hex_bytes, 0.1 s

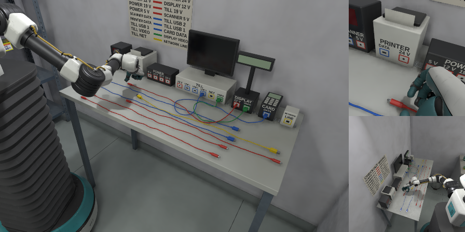R -232 642 1224, -40 88 24, 51 0 86, 13, tips 17 27 106, 17 67 108, 6 44 74, -10 40 66, -21 39 59. Base. Camera 695, 2 59 81, 100 -3 0

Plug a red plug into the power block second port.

80B7FE801800800800DC6800800800800800800800800800800800800800800800800800800
